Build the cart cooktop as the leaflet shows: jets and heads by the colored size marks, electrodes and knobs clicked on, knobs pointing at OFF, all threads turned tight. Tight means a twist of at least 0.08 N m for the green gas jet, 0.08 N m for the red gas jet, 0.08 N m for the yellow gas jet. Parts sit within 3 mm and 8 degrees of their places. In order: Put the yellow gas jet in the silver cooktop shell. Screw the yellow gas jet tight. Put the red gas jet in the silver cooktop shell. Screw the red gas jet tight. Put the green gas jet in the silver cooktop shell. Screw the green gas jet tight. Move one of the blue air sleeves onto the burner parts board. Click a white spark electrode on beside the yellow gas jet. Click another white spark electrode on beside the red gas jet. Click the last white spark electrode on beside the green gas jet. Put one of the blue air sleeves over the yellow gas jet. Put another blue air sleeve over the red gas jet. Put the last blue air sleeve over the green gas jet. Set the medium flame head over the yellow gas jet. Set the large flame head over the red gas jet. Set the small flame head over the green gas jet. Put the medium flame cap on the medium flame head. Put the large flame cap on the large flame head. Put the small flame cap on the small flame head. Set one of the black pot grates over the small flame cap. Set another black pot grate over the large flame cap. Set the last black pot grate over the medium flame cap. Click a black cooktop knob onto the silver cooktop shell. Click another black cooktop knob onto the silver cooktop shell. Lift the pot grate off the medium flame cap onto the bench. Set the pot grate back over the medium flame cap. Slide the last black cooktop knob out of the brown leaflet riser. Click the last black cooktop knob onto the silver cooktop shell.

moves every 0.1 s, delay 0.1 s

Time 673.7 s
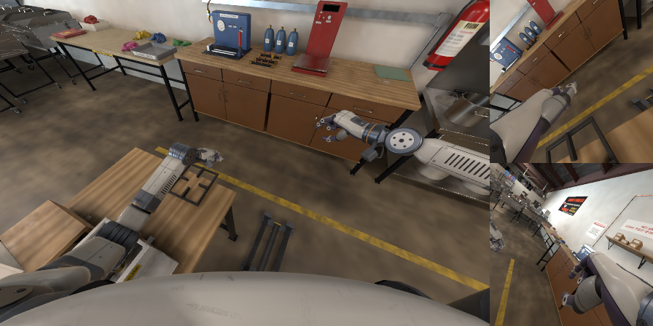C552 R571598362467582547453443567017t515524624i515569625m507543574r490540566l479539559e638556254 L459660371499600501454500411000t564405579i523420605m505416611r487422606l468431591e411620277 E500552

L497465494
L498474496
L499486497
hold
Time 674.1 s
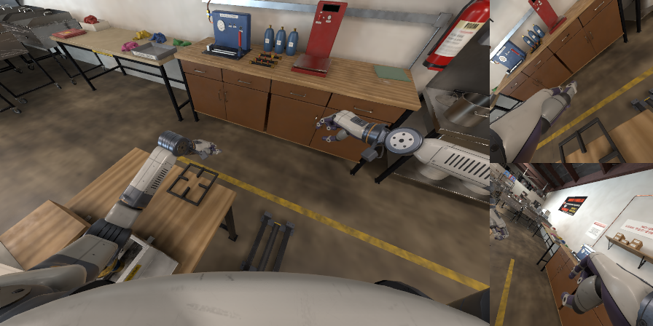C552 R571599362467582547453443567017t515524624i515569625m507543574r490540566l479539559e638557254 L458644368499600501454500411000t564405579i523420605m505416611r487422606l468431591e407617278 E500552

L500500500
hold
hold
Lt507509506i499497506m499504499r500501500
Lt512535523i497489516m499519493r500511496l501504499
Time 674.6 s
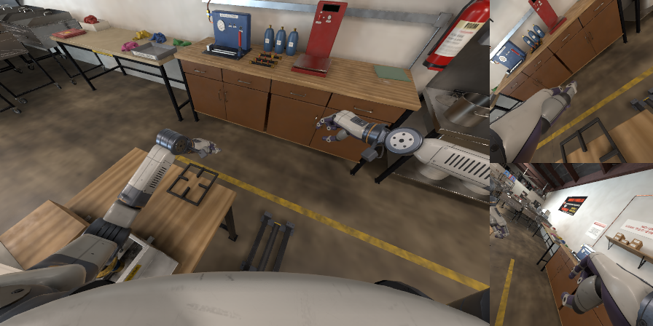C552 R571599362467582547453443567017t515524624i515569625m507543574r490540566l479539559e638556254 L457642368499600500454500411000t564405580i523420605m505416611r487422606l468431591e407617278 E500552

Lt497566539i494480518m500532481r501527484l503513496
Lt460588539i493479512m501534470r502534473l508526484
Lt446575523m502522472r502525469l508525474
Lt457543507l509516475
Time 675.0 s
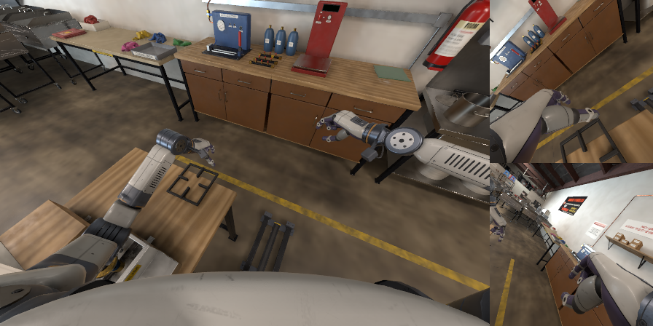C552 R571599362467582547453443567017t515524624i515569625m507543574r490540566l479539559e638556254 L457642368499600500454500411040t553479624i516397624m505451587r488452586l471452582e407617278 E500552

Lt480522497m501503492l506504485
Lt489509497m500501497r501501494l502501494
Lr501501496l501500497
hold
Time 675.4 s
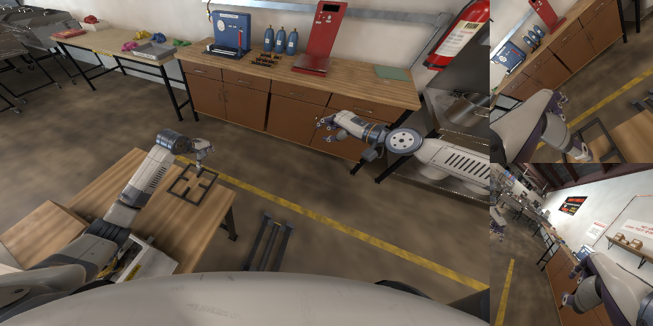C552 R571599362467582547453443567017t515524624i515569625m507543574r490540566l479539559e638556254 L457642368499600500454500411071t519511623i515395623m506456575r490459568l479461561e407617278 E500552

hold
Lt499500500
Re500505498
hold
Re500508497
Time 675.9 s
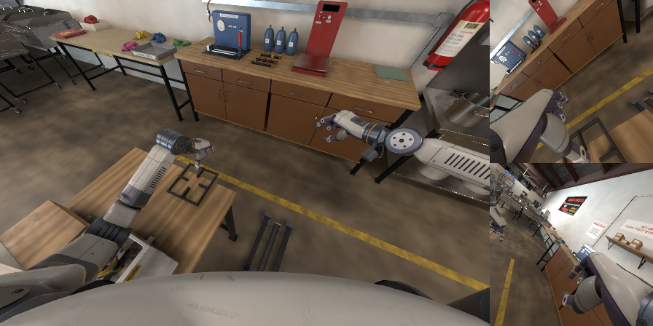C552 R571598362467582547453443567017t515524624i515569625m507543574r490540566l479539559e638557254 L457642368499600500454500411072t515512623i515395623m506456574r490460567l479461560e407617278 E500552

hold
R499502500e500507498 L501500501t500485502i500516502
R497501501499502500500e499502503 L503499502499502499500t500483502i500519502
R494504501498503501500 L505498503499504498500t500484501i500516501
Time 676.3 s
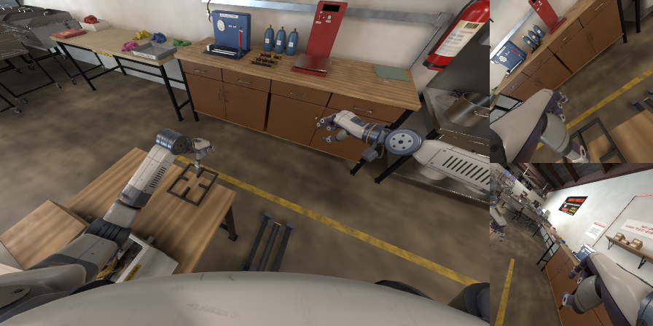C552 R571598362467582547453443567017t515524624i515569625m507543574r490540566l479539559e638560253 L457642368499600500454500411068t515510623i515398624m506456574r490460567l479461560e407617278 E500552

R491504502497504501500 L506498503499505497500t500489500i500512500
R489505502497505501500e498503507 L507498503498505497500t500489500i500512500
R488505502497505501500 L507498503498506497500t500486500i500512500
R488505502498506501500 L506498503498506497500i500512500
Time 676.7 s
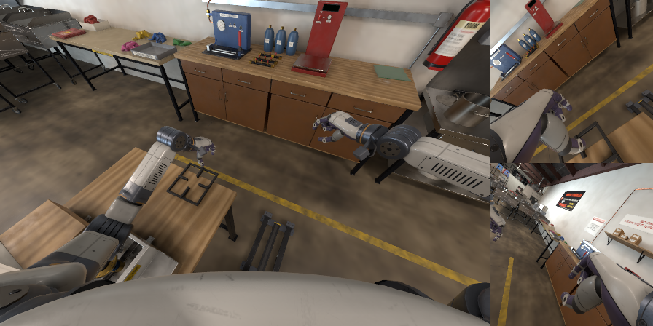C552 R568600362469583546457445571017t515524624i515569625m507543574r490540566l479539559e638560256 L460641369502600499449500414041t515493625i515416625m506456574r490460567l479461560e408616281 E500552

R484509503496509502500 L509498505498507496500t500491500i500505500
R475513506493513503500 L513497507496510494500t500493500i500505500
R468516508491517504500 L517496509495513493500t501492498i501510498m500500499r500500499l500500499
R465516509491518504500 L517496510494514493500t500497500i500502500m500499500l501500500
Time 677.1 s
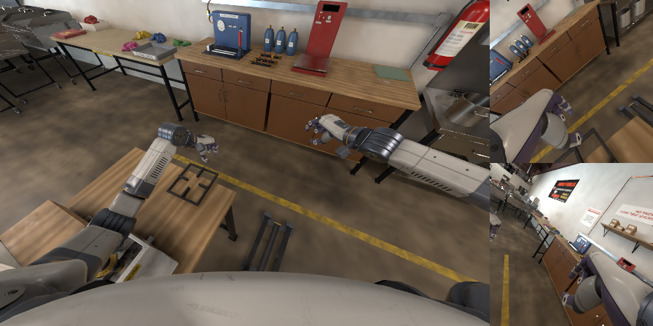C552 R561604364472585544468449580017t515524624i515569625m507543574r490540566l479539559e635569261 L464640371508599494439500420021t515479625i515428625m506457574r490460567l479461560e410614285 E500552

R465516508491518504500 L515496509495513494500t500487497i501512497m500500499r500500498l500500499
R465516505491518503500 L512496506496510496500t499502501i499497501m500500501r499500500l500500501
R466517502491518503500e465531532 L508497503498506497500i499497501
R466517500491518503500e463528531 Lr500500501
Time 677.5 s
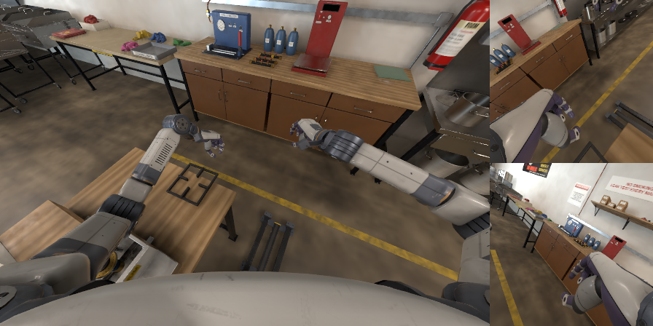C552 R546611367477589539493459591017t515524624i515569625m507543574r490540566l479539559e624585273 L471638373514598484426500433007t515469623i516438624m506456574r490460565l479461559e415610293 E500552

R466517499492518504500e460527528
R464518496492517505500
R463519493493517507500
R463520489495517508500
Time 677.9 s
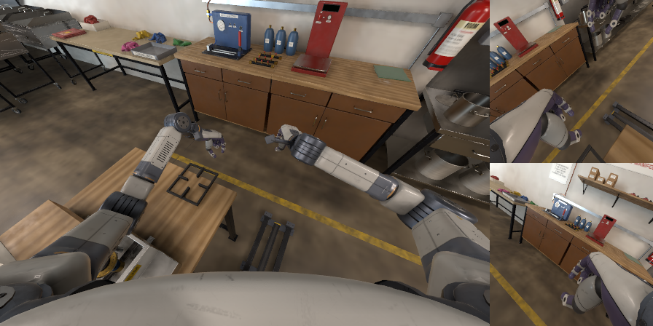C552 R533618366480592533519470594017t515524624i515569625m507543574r490540566l479539559e608596285 L472638374515597483425500434017t515476625i515431626m506456575r490460566l479461560e416609294 E500552

R462520485496517509500
R462520482496517509500e456526505 L500500500
R462520480495517509500e456523503
R463520479495518509500e454523499
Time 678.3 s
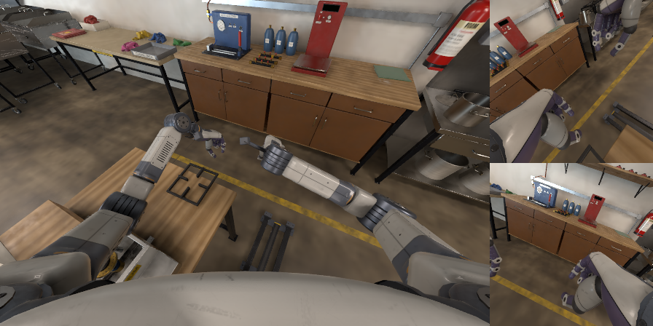C552 R517626361476591533545481587017t515524624i515569625m507543574r490540566l479539559e590608288 L472638374515597483425500434017t515476625i515431626m506456575r490460566l479461560e416609294 E500552

R463519479496517509500e453522495
R464519479496517509500e455520492
R468517481496515508500
R475513485497512506500
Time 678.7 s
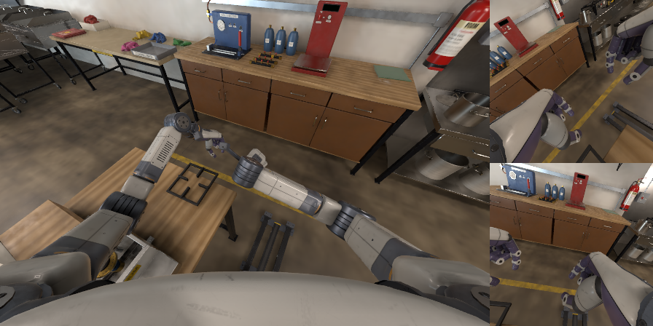C552 R503633354473590533564492576017t515524624i515569625m507543574r490540566l479539559e571617287 L472638374515597483425500434017t515476625i515431626m506456575r490460566l479461560e416609294 E500552

R484508490498507504500
R493504496499503502500
hold
hold
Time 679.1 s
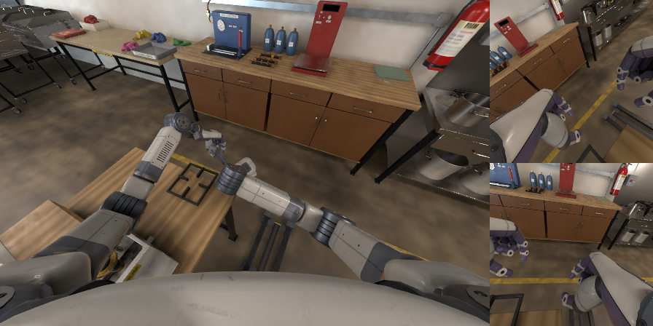C552 R494638348470589534575500566017t515524624i515569625m507543574r490540566l479539559e562621285 L472638374515597483425500434017t515476625i515431626m506456575r490460566l479461560e416609294 E500552

hold
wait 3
R501500501
hold
hold
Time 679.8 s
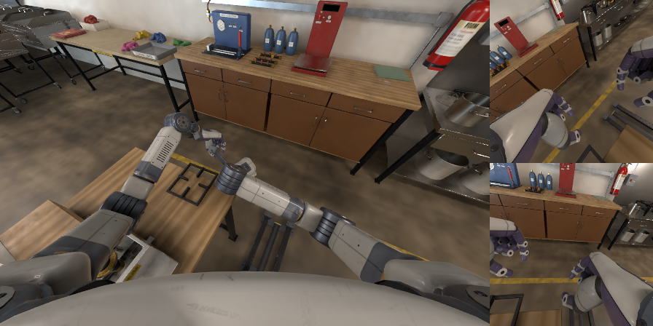C552 R494638349470589534576500566017t515524624i515569625m507543574r490540566l479539559e562621285 L472638374515597483425500434017t515476625i515431626m506456575r490460566l479461560e416609294 E500552

hold
B501500504
B505498515
B510495532
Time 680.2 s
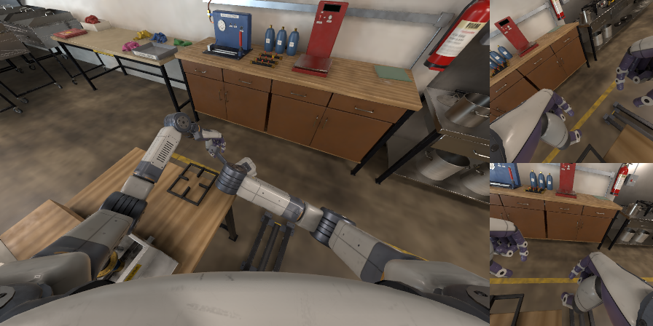C552 R494638349470589534576500566017t515524624i515569625m507543574r490540566l479539559e562621284 L472638374515597483425500434017t515476625i515431626m506456575r490460566l479461560e416609294 E500552

B515492548
B518490560
B520488568
B520487572
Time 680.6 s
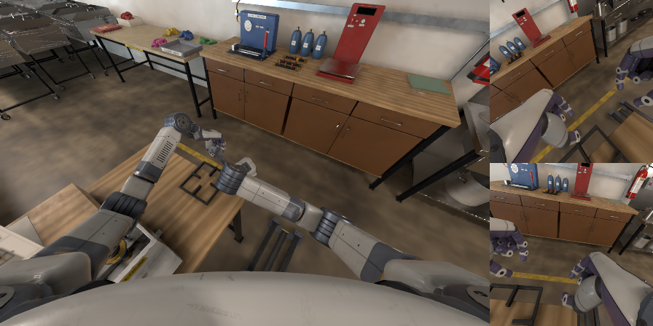C552 R494638349470589534576500565017t515524624i515569625m507543574r490540566l479539559e563621282 L472638374515597483425500434017t515476625i515431626m506456575r490460566l479461560e417609295 E500552

B519486570
B517486564
B514488554
B510491541
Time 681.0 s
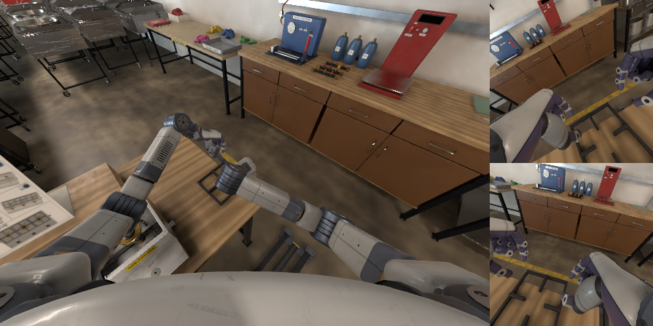C552 R494638349470589534576500565017t515524624i515569625m507543574r490540566l479539559e562621282 L472638374515597483425501434017t515476625i515431626m506456575r490460566l479461560e417609295 E500552

B505494524
hold
R500499498
hold
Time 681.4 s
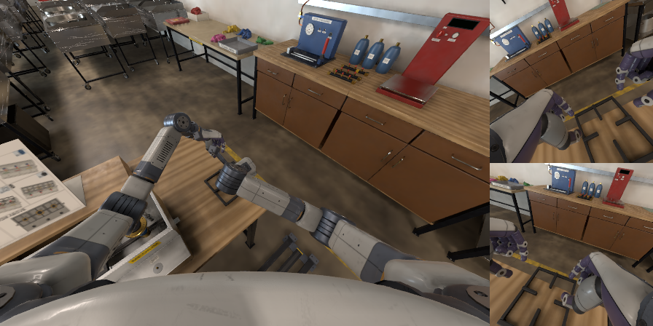C552 R494638349470589534576500565017t515524624i515569625m507543574r490540566l479539559e562621285 L472638374515597483425500434017t515476625i515431626m506456575r490460566l479461560e416609294 E500552

hold
hold
R500503500 L500503500
R500507500 L500507500
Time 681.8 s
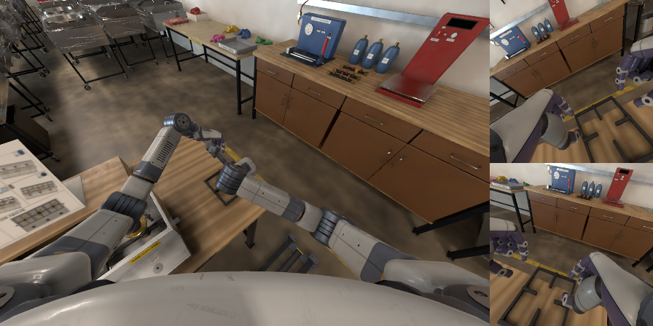C552 R494638348470589534576500566017t515524624i515569625m507543574r490540566l479539559e562621284 L472638374515597483425500434017t515476625i515431626m506456575r490460566l479461560e416609294 E500552

R500516500 L500516499
R499524500 L499525500
R499533500 L498534500
R499538500e502506490 L498538500
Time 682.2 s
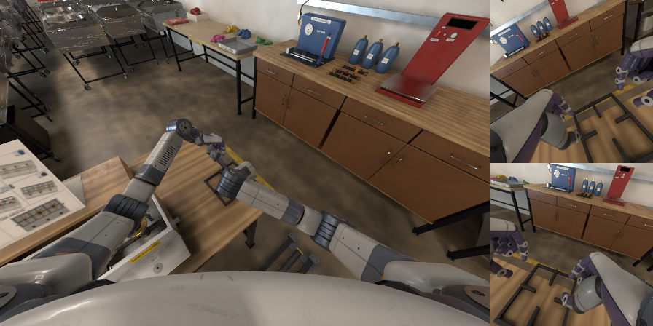C552 R493646349470589534576500566017t515524624i515569625m507543574r490540566l479539559e562622282 L471646374515597483425500434017t515476625i515431626m506456575r490460566l479461560e417611293 E500552

R499540499e502505491 L499539499
R499537499e500505492 L499537499
R499529500e499504494 L499529500
R499520500 L499521500
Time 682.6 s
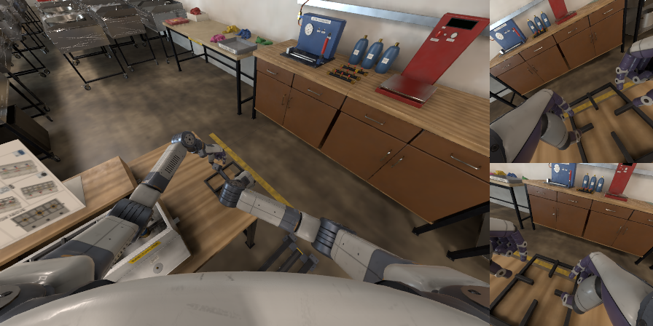C552 R493661349470589534576500565017t515524624i515569625m507543574r490540566l479539559e562624279 L471661374515597483425500434017t515476625i515431626m506456575r490460566l479461560e420614290 E500552

R499510500 L500510500
L500503500
hold
hold
R500507500 L499508500
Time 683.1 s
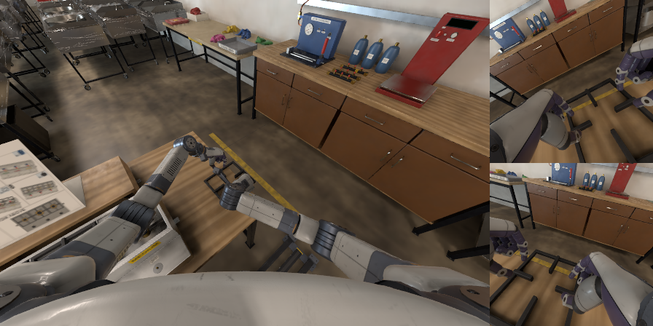C552 R493665348470589534576500566017t515524624i515569625m507543574r490540566l479539559e562625277 L471665374515597483425500434017t515476625i515431626m506456575r490460566l479461560e421615290 E500552

R500515500500499500500 L499516500
R500521500 L500521500
R501521500t500503500i500495500 L501520501500499500500t500493500i500506500
R501520500 L501519500
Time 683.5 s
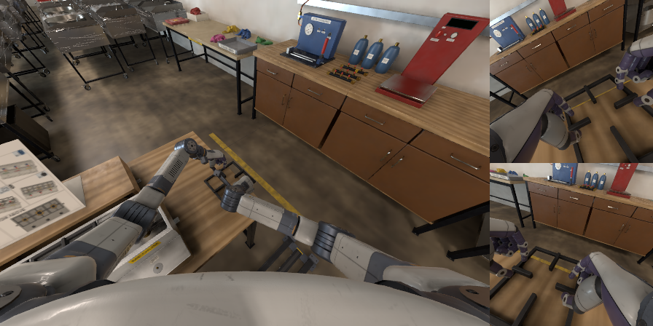C552 R493669349470589534575500566017t515524624i515569625m507543574r490540566l479539559e561626276 L470669374515597483425500434017t515476625i515431626m506456575r490460566l479461560e422615290 E500552

R500516500i500495500 L500517500t500493500i500506500
R500509500t500503500i500495500 L499510500t501494500i501507500
Ri500495500 Lt501495500i501506500
Rt500503500i500495500 Lt500495500i501507500
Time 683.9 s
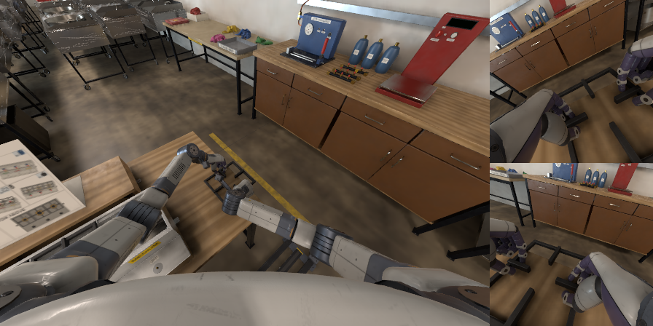C552 R493677349470589534575500566012t515527624i515564625m507543574r490540566l479539559e560627275 L470677374515597483425500434006t515468625i515438626m506456575r490460566l479461560e425616290 E500552

R500500500t500503500i501495500 Lt500495500i500502500
Rt500503500i501495500 Lt500495499i500501499
Rt500503500i501495500 Lt500495498i501508497
Rt500503501i500499500 Lt501485494i503519493m500500497r500500498l500500498
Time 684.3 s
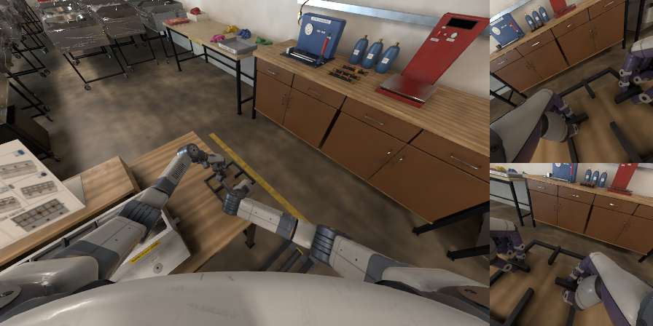C552 R493677349470589534575500566006t515530624i516559626m507543574r490540566l479539559e560627275 L470677374515597483425500434000t515464625i516441626m506456575r490460566l479461560e425616290 E500552

Rt500503500 Lt502476490i505528488r500500497l501500497
Rt500504500i500500499 L500500500t503473488i506530486m500500497
Rt500505500 Lm500500497r500500497l501499497
Lm500500497r500500497
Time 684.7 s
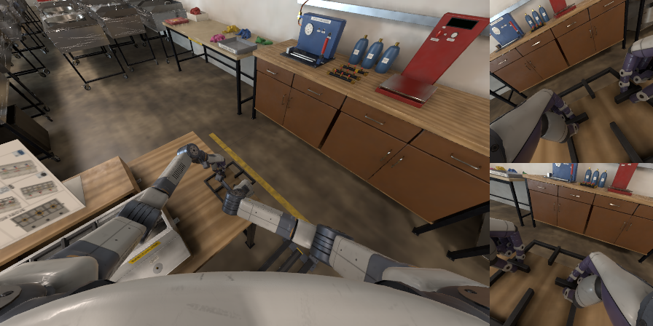C552 R493677349470589534575500566002t515534624i516558626m507543575r490540566l479539559e560627275 L470677374515597483425500434000t515462624i516444626m506456572r490460564l479461557e425616290 E500552

Rt500501500i500498500 Lm500500497l500500498
Rt501510496i502487496m500500498r500500499l500501499 Lm500500497r500500497l500500498
Rt502520492i504477491m500500497r500500497l500500498
Rt503526488i505472486m500500497l501500497 Lm500500497r500500497l500499498
Rm500500497r500500497l501500497
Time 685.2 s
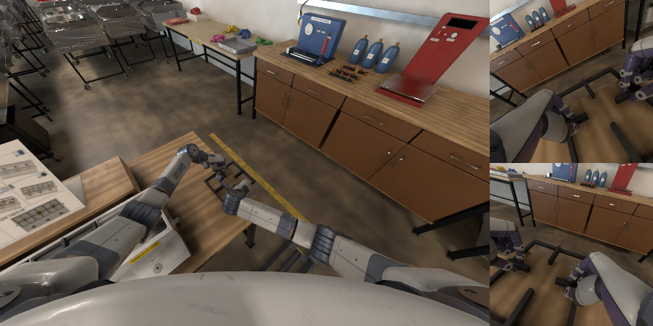C552 R493677349470589534575500566000t515537624i516557626m507543574r490540565l479539559e560627275 L471677374515597483425500434000t515462624i516444626m506456568r490460560l479460554e425616290 E500552

Rt503527488i506473487m500500497r500500497 Lm500500497r500499498l500499498
Rm500500497l501500498
Rm500500497r500500497l500500498
Lm500499498r499499499l500499499
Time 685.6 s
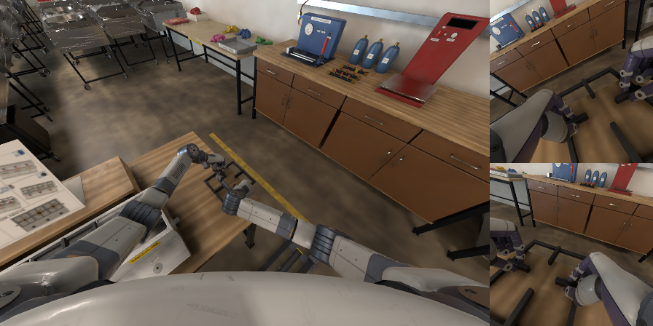C552 R493677349470589534575500566000t515537624i516556625m507544569r490540561l479539555e560627275 L471677374515597483425500434000t515462624i516444626m506456564r491459557l478459552e425616290 E500552

Rm500500497r500501497l500500498
hold
Rm500500497r500501498l500501498 Lr500499499
hold
R500499499
Rm500501498r500501499l500501499
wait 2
R500489499r499501499l500501500e503497504 L500490499
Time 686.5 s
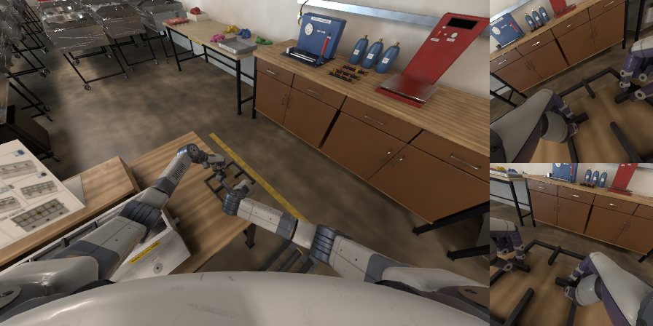C552 R493677348470589534575500566000t515537624i516556625m507545563r490542557l478541551e560627274 L471677374515597483425500434000t515462624i516444626m506455563r490458556l478458551e425616290 E500552

R500479499500499500500e507496506 L500480499
R505472501501494500500 L501472497501495500500
R511475500500489500500 L502473491500489500500
R517476500500486500500 L504475486500486500500
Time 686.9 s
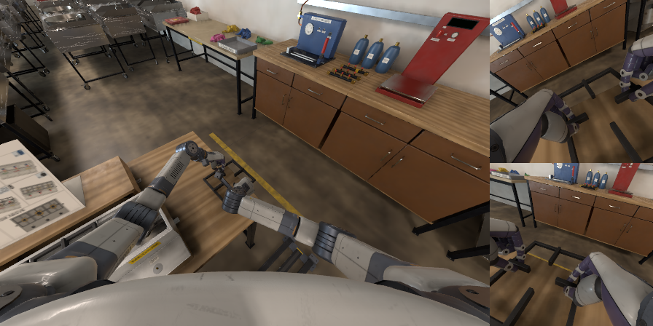C552 R493672348470589533574500567000t515537624i516556625m507545563r490543556l478542551e564626276 L471673373515597483426500433000t515463624i516444626m506455563r490458556l478458551e422616288 E500552

R518477500500484500500 L506476485500484500500
R518479500500484500500 L506479484500484500500
R517480500500484501500e538485505 L506481484500484500500
R517481501500484501500e537482506 L507481484500484500500
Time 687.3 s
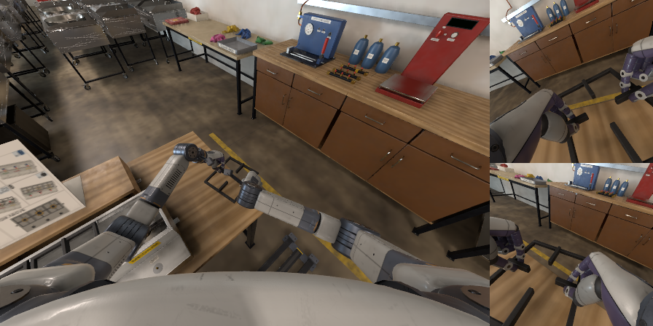C552 R499663348464589526559500581000t515537624i516556625m507545563r490543556l478542551e578622277 L472663368518598487441500419000t515463624i516444626m506455563r490458556l478458551e417621279 E500552

R517480501501483500500e535480505 L508480483500484500500
R517480501500483500500e533480504 L509480482500484500500
R515480501500484500500e531479504 L509480482500484500500
R515480502500484500500e529477505 L509481482500484500500
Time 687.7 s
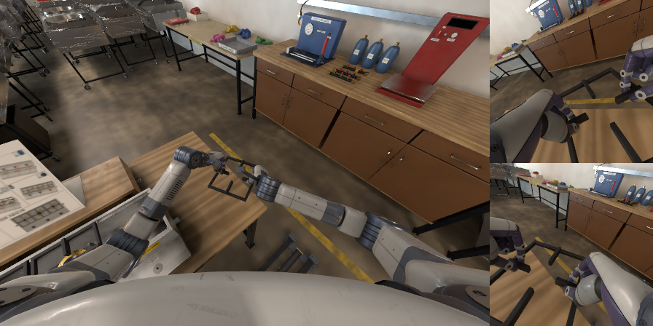C552 R507655348458589516536500593000t515537624i516556625m507545563r490543556l478542551e592614279 L475655361520598492464500407000t515463624i516444626m506455563r490458556l478458551e418625271 E500552

R514480502500484501500e528475505 L509481482500484500500
R514481502500484501500 L511481482500484500500
R513481502500483500500 L511480482500484500500
R512480502500483500500 L512481482500485500500
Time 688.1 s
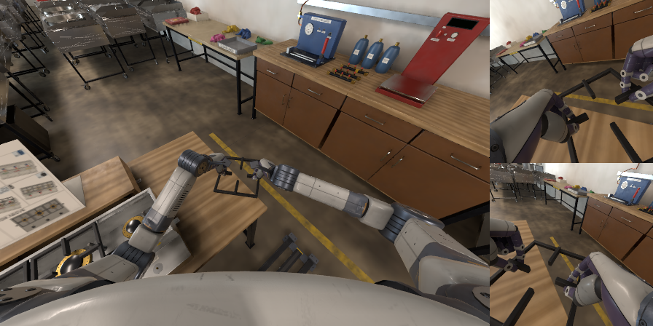C552 R512648349455589507517500599000t515537624i516556625m507545563r490543556l478542551e604605280 L478648354522598497484500401000t515463624i516444626m506455563r490458556l478458551e423629265 E500552

R512480502500484500500 L512481482500485500500t504472487r500499500e513504497
R510482501500486501500 L512482483499485500500e506500503
R508484502500487501500 L510484486499487500500e502498507
R505490501500492500500 L506490491500493500500e500498505
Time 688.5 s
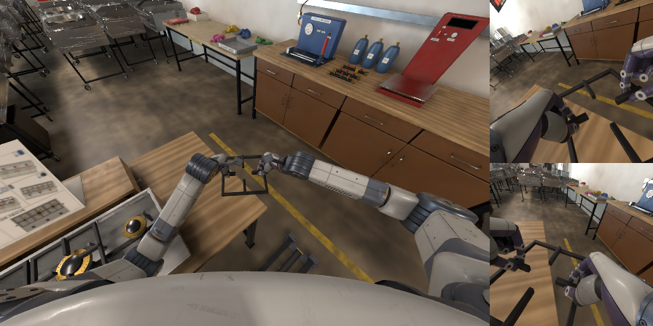C552 R517640349455589496491500600000t515537624i516556625m507545563r490543556l478542551e612595282 L483640347522597502510500400000t515463624i516444626m506455563r490457556l478458551e428631263 E500552

Le499500503
hold
hold
B500501501
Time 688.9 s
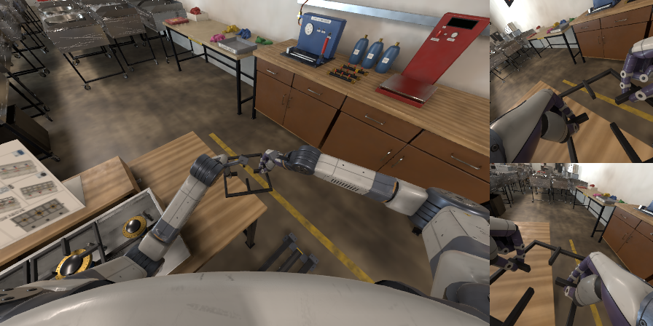C552 R518638349456589493484500599000t515537624i516556626m507545563r490543556l478542551e614591283 L485638344522597504516500401000t515462624i516444626m506455563r490457556l478458551e428631264 E500552

B497504507
B491510520
B484518536
R496496497 B479526550
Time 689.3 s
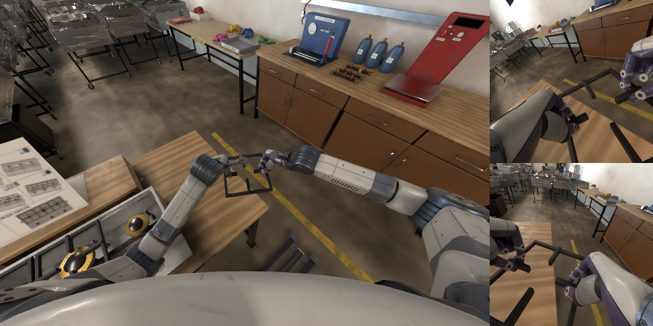C552 R518638349455589493484500599000t515537624i516556626m507545563r490543556l478542551e612591282 L484638344522598504516500401000t515462624i516444626m506455563r490457556l478458551e427631263 E500552

B475533560
B473539568
B473543574
B475544575
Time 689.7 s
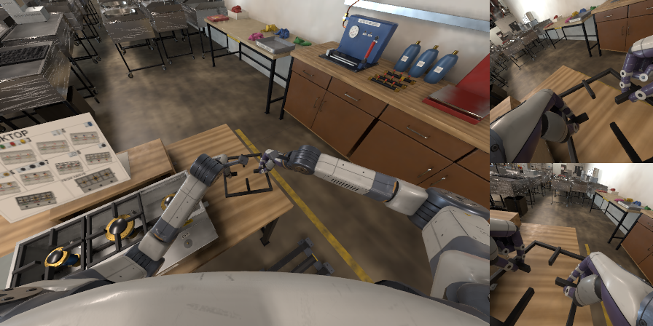C552 R518638349455589493484500599000t515537624i516556625m507545563r490543556l478542551e609591284 L485638344522597504516500401000t515462624i516444626m506455563r490457556l478458551e424631260 E500552

B477545575
B482542568
L501498499 B487538560
B490531549
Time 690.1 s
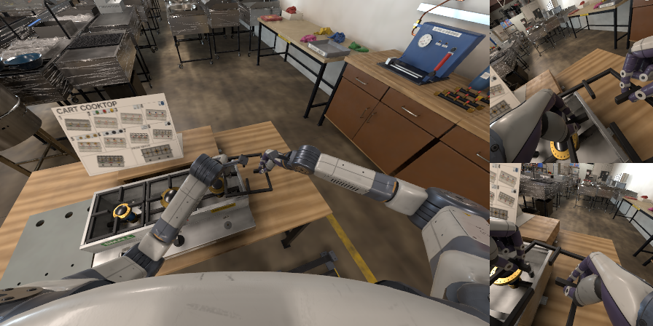C552 R518638350456589493484500599000t515537624i516556626m507545563r490543556l478542551e610591285 L485638345522597504516500401000t515462624i516444626m506455563r490457556l478458551e425631262 E500552

B493524538
B497515523
hold
hold
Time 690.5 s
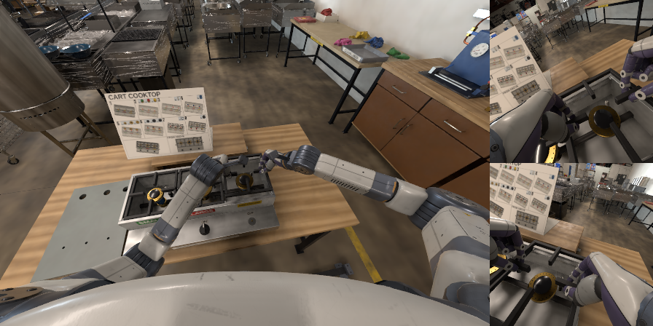C552 R518638350456589493484500599000t515537624i516556626m507545563r490543556l478542551e613591284 L485638345523597504516500401000t515462624i516444626m506455563r490457556l478458551e428631264 E500552

hold
hold
hold
hold
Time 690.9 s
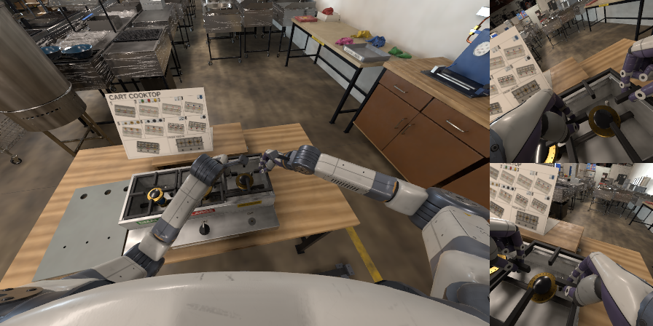C552 R518638349455589493485500599000t515537624i516556625m507545563r490543556l478542551e613591283 L485638344522598504516500401000t515462624i516444626m506455563r490457556l478458551e427631264 E500552

hold
hold
hold
hold
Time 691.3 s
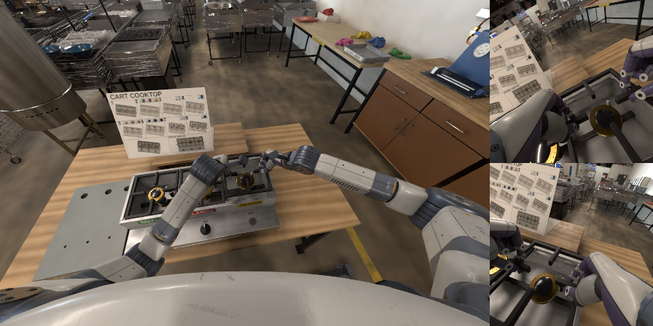C552 R518638349456589493484500599000t515537624i516556625m507545563r490543556l478542551e614591283 L485638345522597504516500401000t515462624i516444626m506455563r490457556l478458551e428631264 E500552

R499505499502499501500 L499505497502499501500
R499512499504498501500 L499512496504498501500
R500516498 L499515497
R500513499 L500512499
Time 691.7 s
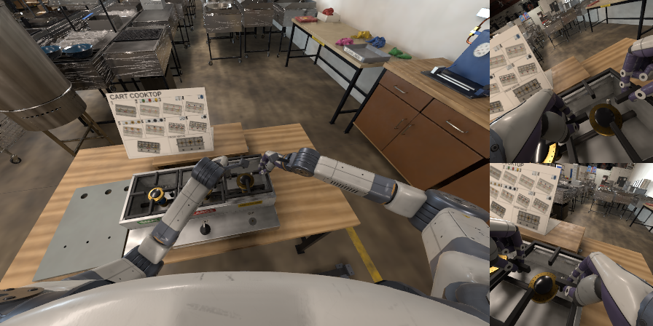C552 R518641349455589494483498599000t515537624i516556625m507545563r490543556l478542551e614593281 L485641344521598506517503401000t515462624i516444626m506455563r490457556l478458551e428631261 E500552

R500507500 L500507499
R500501500
hold
L500498499
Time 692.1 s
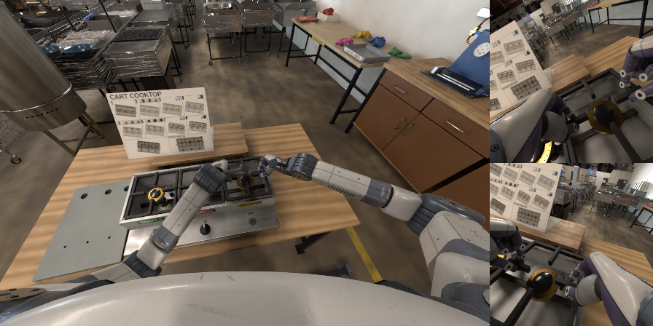C552 R518645349455589495483497598000t515537624i516556625m507545563r490543556l478542551e613595281 L485645344521597507517504402000t515462624i516444626m506455563r490457556l478458551e427632259 E500552

hold
R501499499
R501500499501500501500 L500500500501500500500
R500501499 L500501499
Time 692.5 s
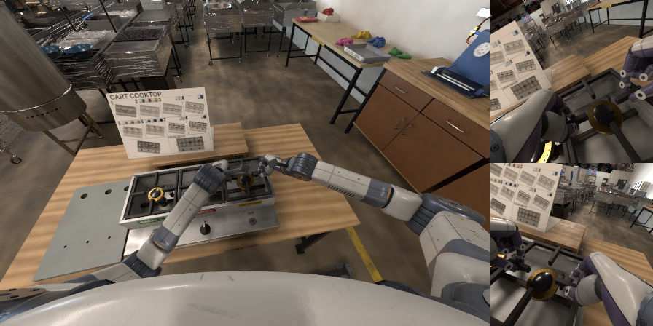C552 R518645349455589495483497598000t515537624i516556625m507545563r490543556l478542551e613595281 L485645344521597508517504402000t515462624i516444626m506455563r490457556l478458551e427632259 E500552

R500502499 L500502499
R500503499 L500503499
R500504499 L500504499
R500504499 L500504499
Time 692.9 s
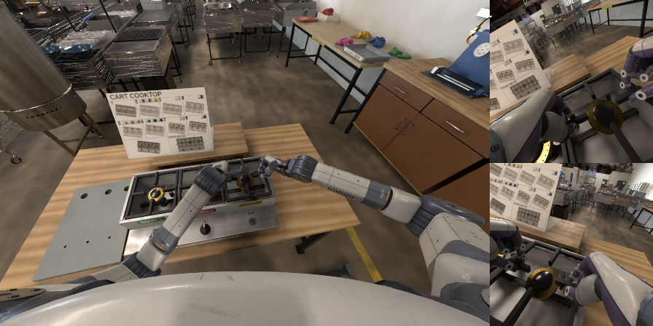C552 R518647349454589496483496598000t515537624i516556626m507545563r490543556l478542551e613596280 L485647344521597508517504402000t515462624i516444626m506455563r490457556l478458551e427632258 E500552

R500504499 L500504499
R500504499 L500504499
R500505499 L500504499
R500498500 L500498500
